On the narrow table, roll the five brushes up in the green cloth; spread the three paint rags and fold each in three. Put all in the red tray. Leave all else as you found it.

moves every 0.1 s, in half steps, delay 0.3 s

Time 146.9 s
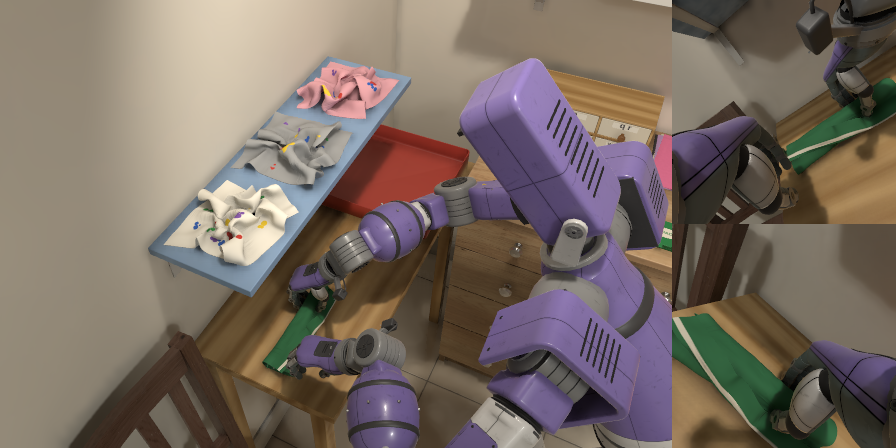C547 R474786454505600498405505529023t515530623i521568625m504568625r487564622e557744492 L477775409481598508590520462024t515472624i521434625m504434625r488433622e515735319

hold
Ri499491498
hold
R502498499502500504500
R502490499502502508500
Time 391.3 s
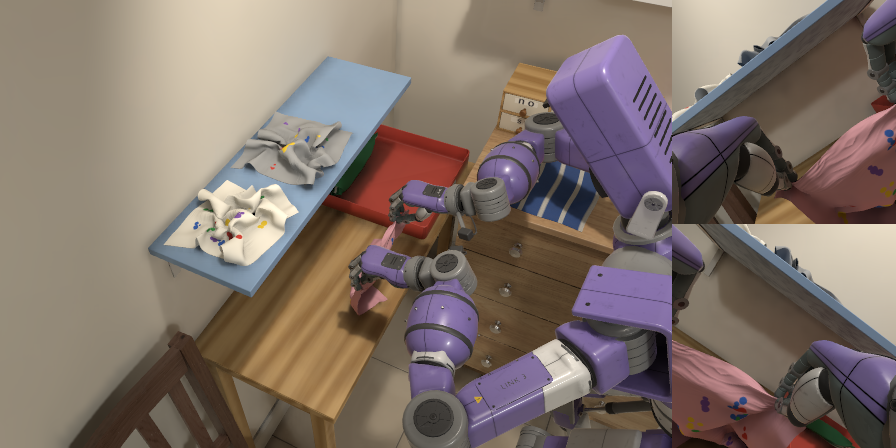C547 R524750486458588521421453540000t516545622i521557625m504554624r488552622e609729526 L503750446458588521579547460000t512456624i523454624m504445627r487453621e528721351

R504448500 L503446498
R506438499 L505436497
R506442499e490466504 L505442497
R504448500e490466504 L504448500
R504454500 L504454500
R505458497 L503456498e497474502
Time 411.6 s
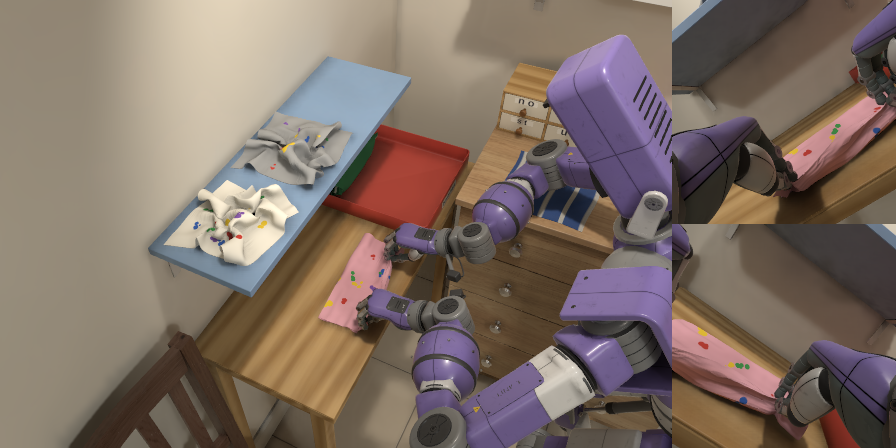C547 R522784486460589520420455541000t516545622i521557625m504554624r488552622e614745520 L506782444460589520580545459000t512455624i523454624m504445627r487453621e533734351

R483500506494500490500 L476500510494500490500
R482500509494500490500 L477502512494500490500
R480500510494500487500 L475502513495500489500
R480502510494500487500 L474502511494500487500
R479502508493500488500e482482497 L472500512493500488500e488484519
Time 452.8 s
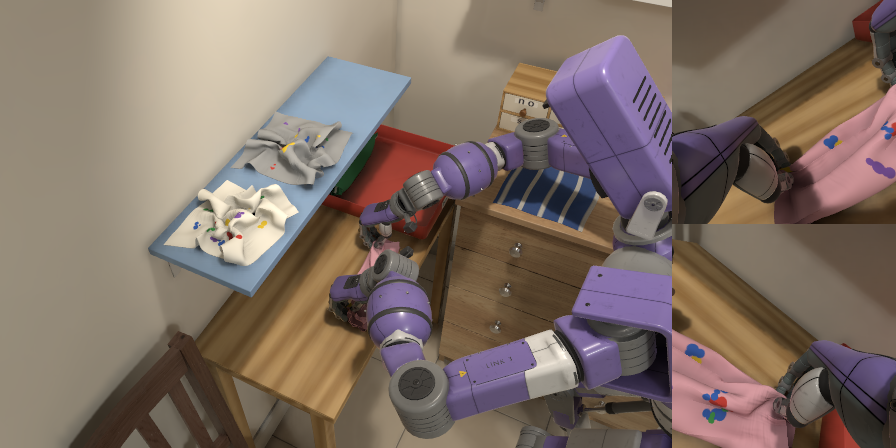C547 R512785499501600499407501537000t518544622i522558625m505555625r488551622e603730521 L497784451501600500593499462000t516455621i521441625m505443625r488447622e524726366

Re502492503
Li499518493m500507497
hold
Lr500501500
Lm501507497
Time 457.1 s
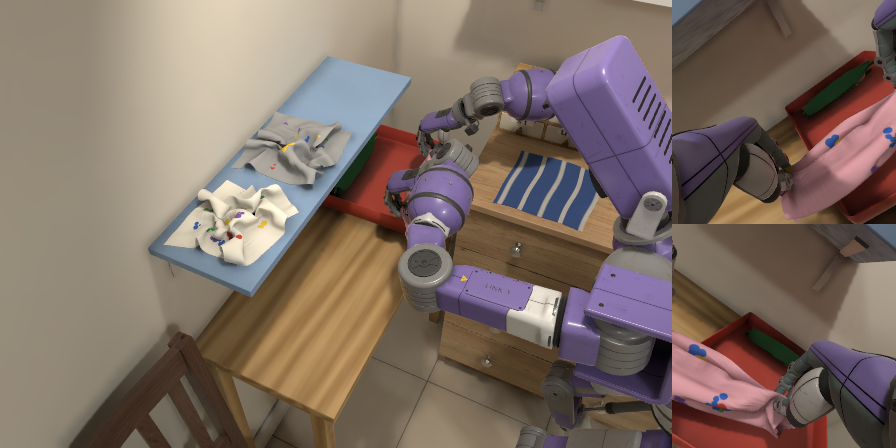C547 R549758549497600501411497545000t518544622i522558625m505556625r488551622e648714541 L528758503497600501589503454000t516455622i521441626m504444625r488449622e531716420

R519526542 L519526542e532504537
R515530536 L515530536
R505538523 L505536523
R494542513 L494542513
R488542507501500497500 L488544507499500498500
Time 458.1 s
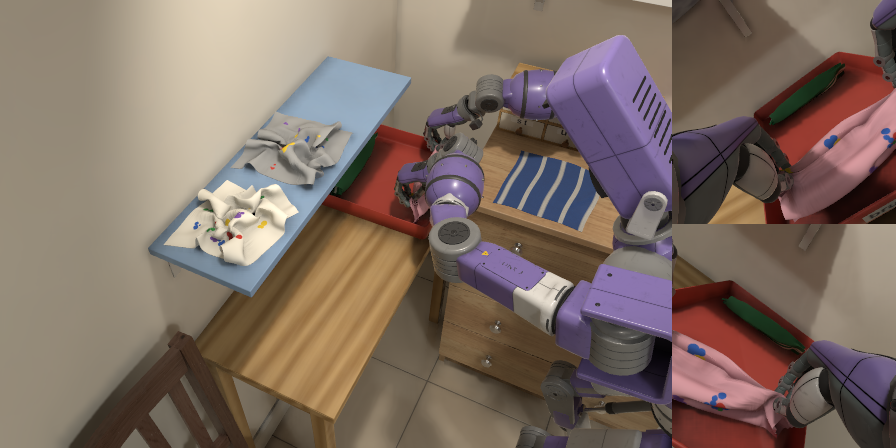C547 R556773570498600501411498545000t518544622i522558625m505556625r488551622e651718540 L536773524498600501589502454000t516455622i521441626m504444625r488449622e546721437

R485522507 L486522508
R485518507 L486518508
R490512504 L490510504
hold
L500500500
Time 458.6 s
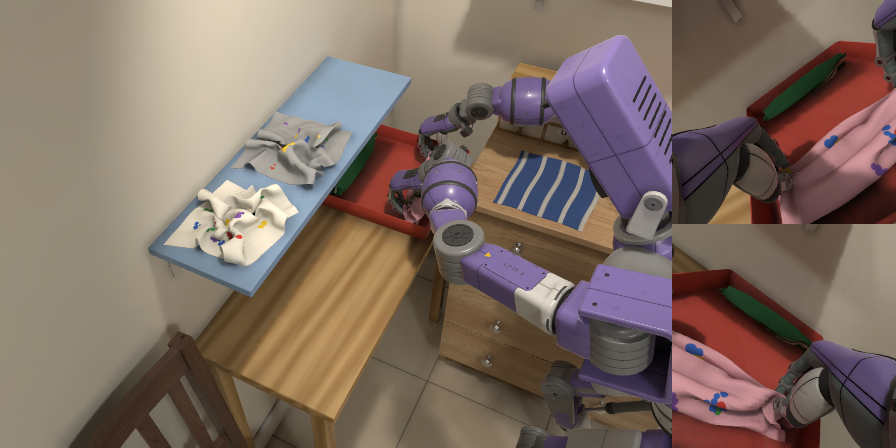C547 R553779572499600500411500546000t518544622i522558625m505556625r488551622e645720540 L532779526500600500589500454000t516455622i521441626m504444625r488449622e549724439

hold
hold
B501500500
B510500500
B524501500
B539502499
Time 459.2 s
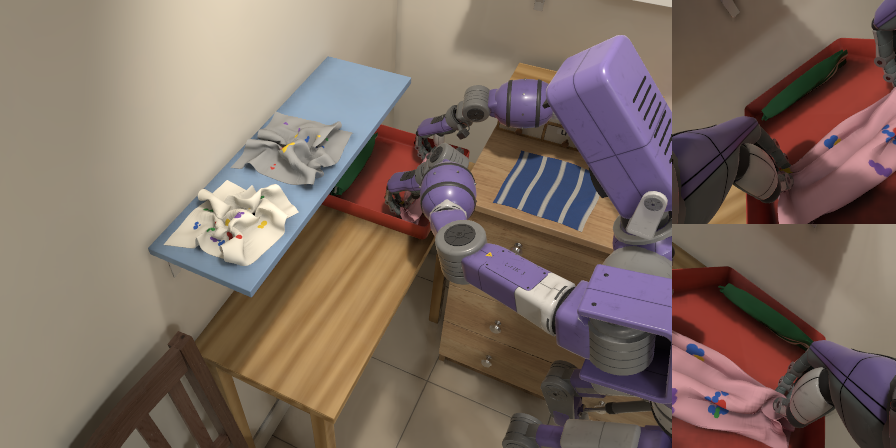C547 R551781573499600500411499546000t518544622i522558625m505556625r488551622e643721540 L531781527500600500589500454000t516455622i521441626m504444625r488449622e550724439

B548502499
R497502502499498498500 B548502499
B539502499
B526501499
hold
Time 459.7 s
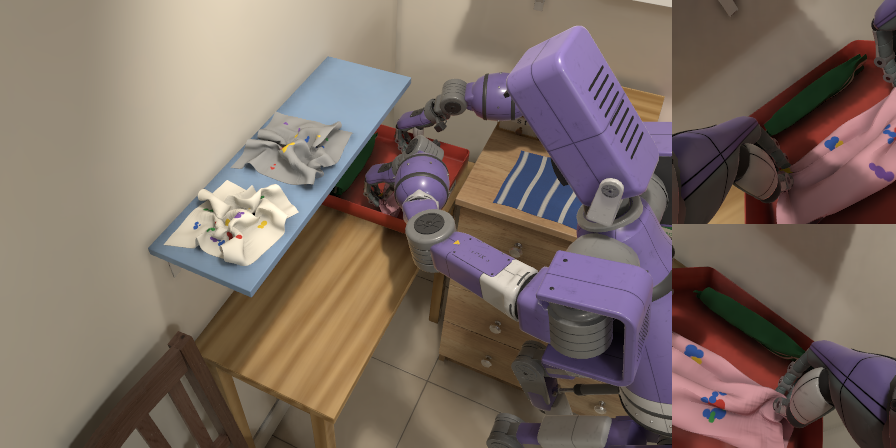C547 R535781582500600500411500546000t518544622i522558625m505556625r488551622e630721547 L515781536500600500589500454000t516455622i521441626m504444625r488449622e537724447

hold
hold
hold
hold
R500502500
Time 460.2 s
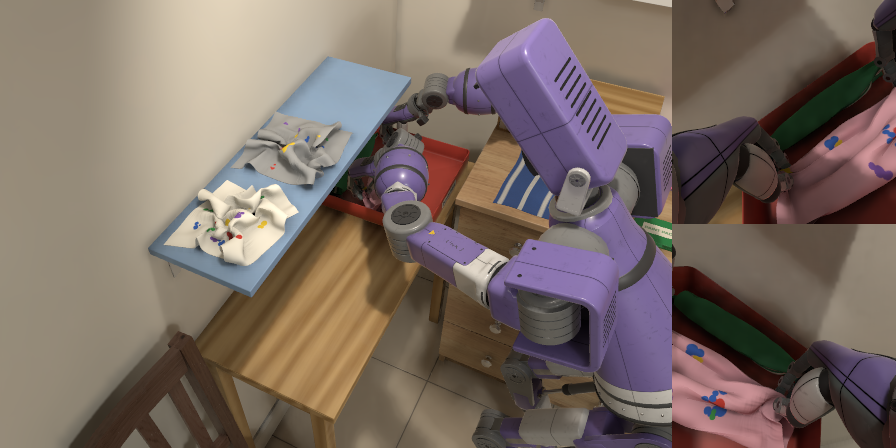C547 R528781586500600500411500546000t518544622i522558625m505556625r488551622e620721553 L507781540500600500589500454000t516455622i521441626m504444625r488449622e526724453

hold
hold
hold
R495506503 L493506504
R490510506501500502500 L487510506501500502500
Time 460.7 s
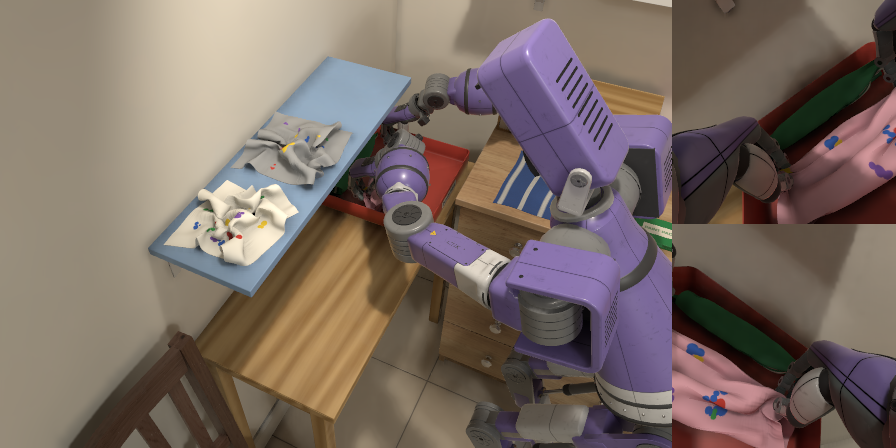C547 R529781586500600500411500546000t518544622i522558625m505556625r488551622e620721553 L508781540500600500589500454000t516455622i521441626m504444625r488449622e527724453

R487514506 L487512506
R489512505502500503500 L487512506501500502500
R490512504502500503500 L489512505502500503500
R493510504502500503500 L490512504
R495510503502500503500 L493510504502500503500
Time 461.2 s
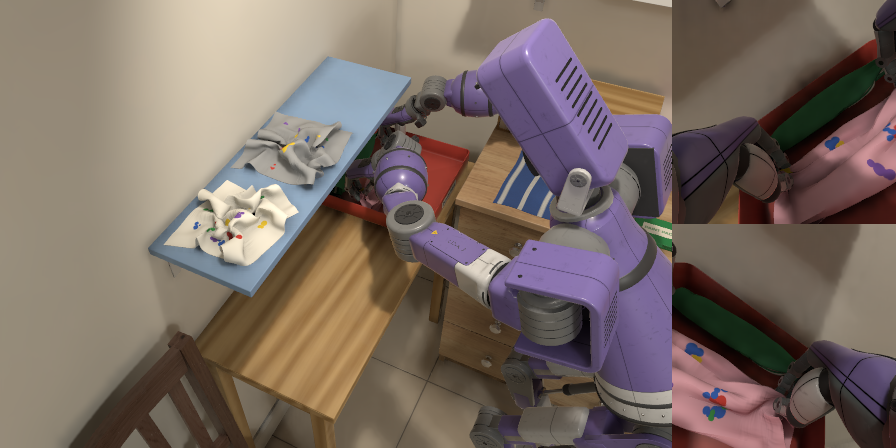C547 R526783587499600500411499545000t518544622i522558625m505556625r488551622e618722552 L505783541499600501589501454000t516455622i521441626m504444625r488449622e528725454

R495508503502500503500 L495508503503500505500
L497504502
R500502500501500502500
hold
hold
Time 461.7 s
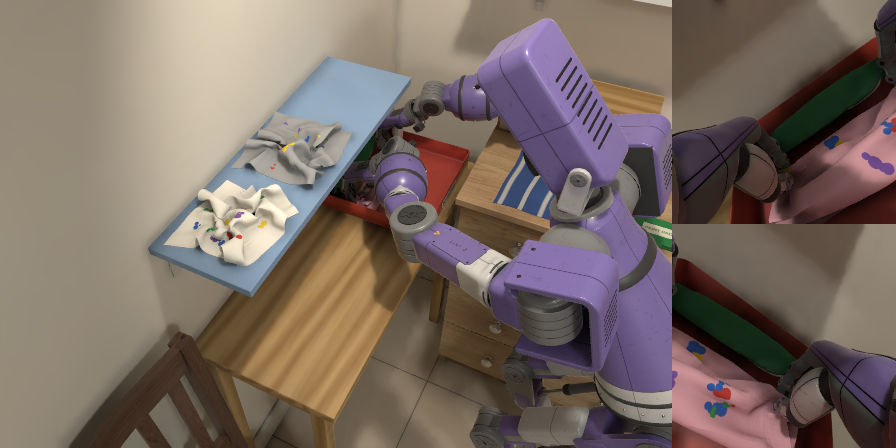C547 R524786588496600502411495545000t518544622i522558625m505556625r488551622e617724552 L503786542496600503589505454000t516455622i521441626m504444625r488449622e530727455

hold
Rm500493497
Rt500514494i498486495m500495498r500502500 L498502501t501486494i500514495m501505498r500499500
R498500501t498501499i498495498m500500499r500506500 Lt500499500i500506498m500500499r500495500
Rt498492502i499500499m500503500r500508500 L498500501t499509502i500500499m500497500r500492500
R496500500t498490503i500501500m500504501 Lt498510502m500497500
Rt498488503i500504501m499506501r500505500 L498500501t499513502i500496500m500495501r500494500
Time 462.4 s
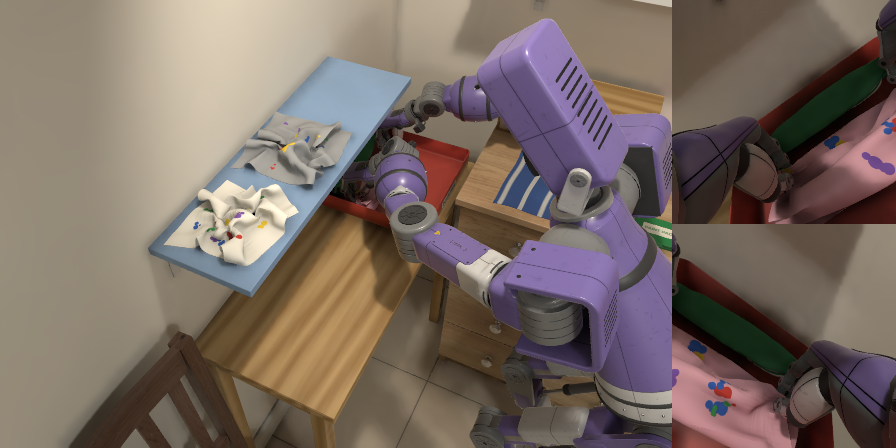C547 R524786588495600502411495545000t517544622i522558626m504555625r488552622e617724552 L503786543495600503589505454000t516455622i522442626m504444625r488448621e530727455

R498500501t499494501m500504501 L498500501t500507501m500497500r500497500
R498500501t500496500i500504500m500504500r500504500 L497500502t500505500i500495500m500496500r500496500
R497498502t500500499i500501500m500500499r500502500 Lt500502500i500498500
R497498502t500497500i500504500m500504500r500505500 L497498502t500503500i500496500m500496500r500495500
R497498502t500499500i500502500m500502500r500502500 Lr500497500
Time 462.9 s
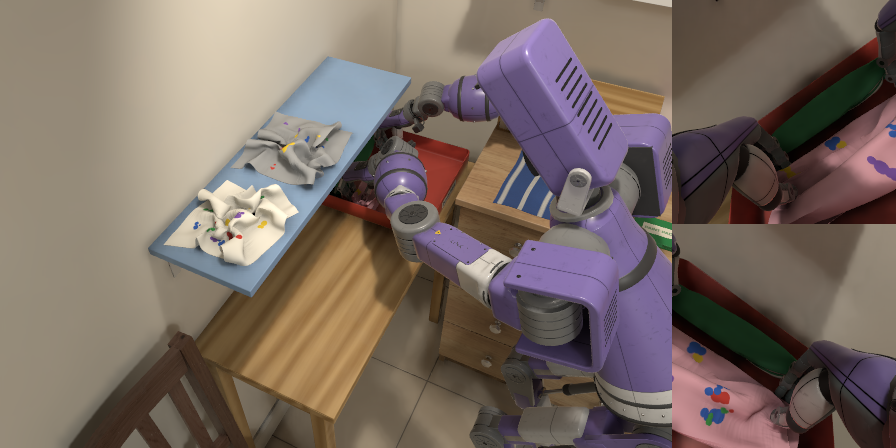C547 R524786589495600502411495545015t515531625i521561626m504562626r488561622e616724552 L502786543495600503589505454014t515468624i521439625m504439625r488439621e530727455

R497498502t500495500i500505500m500505500r500505500 L497498502t500504500i500495500m500496500r500495500
R497496502t500498500i500502500m500501500r500501500 L497496502i500498500r500498500
R497492502501500502500t500496500i500504500m500504500r500504500 L497492502501500502500t500504500i500497500m500497500r500497500
R497486502503500505500t500498500i500501500m500502500r500501500 L497486502501500506500m500498500
R497482502504500507500t501496500i500503500m500503500r500503500 L496484500503500508500t500502500i500498500m500498500r500498500
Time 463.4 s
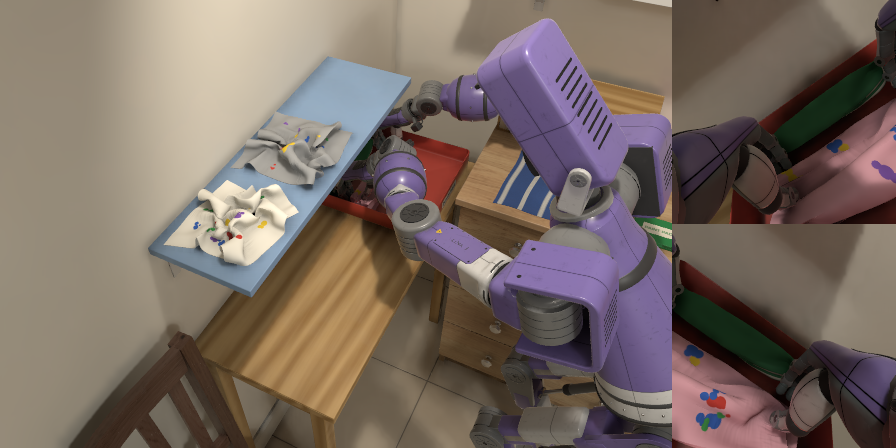C547 R523786589495600502411495545024t515528625i521566626m504566625r487567622e615724551 L501786543495600503589505454025t515473624i521433625m504433625r488432621e531726456

R498482501504500507500t501498500i500501500m500501500 L497482499504500507500t500502500i500498500m500498500r500498500
R503480498503500508500t500498500i500502500m500502500r500502500 L502480499505500508500
R507478496505500511500 L507478496505498511500m500499500
R510478494506500513500t500499500r500501500 L510476494505500511500
R514478492505500511500t500499500i500501500 L510476494506500510500m500499500
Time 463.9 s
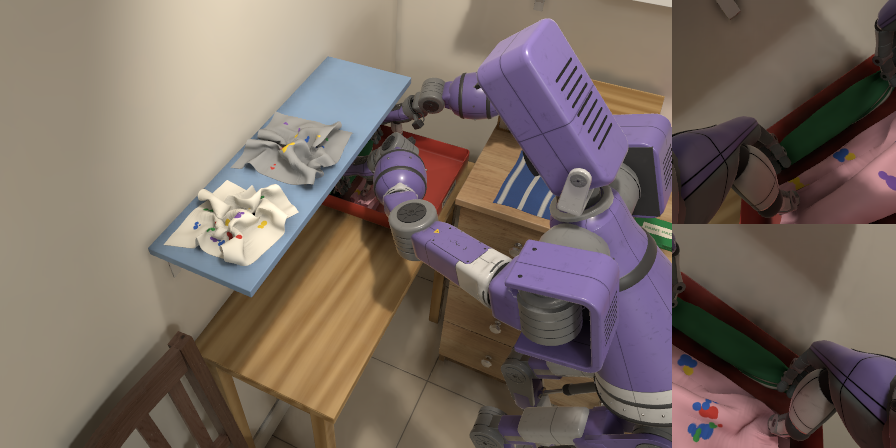C547 R522781590490599505411489545031t515524625i521569626m504570625r487570622e617723552 L500781544490599506588511454032t515476624i521430625m504430625r488429622e529725455

R513474490506500513500 L512476493507500512500e482490486
R513474490506500510500 L511476491505500511500e485486491
R508486495504500507500 L508486495501500506500
hold
L500502500500500500500
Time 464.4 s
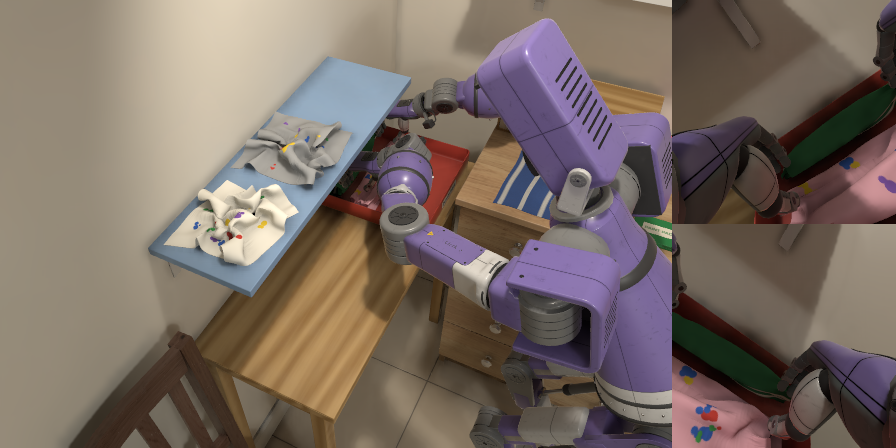C547 R525775588479597511414476544033t515523624i521571626m504571625r487572622e626722553 L503775542479597511586524456033t515477624i521429625m504429625r488429622e524724451

R499500498
hold
hold
hold
B499500500
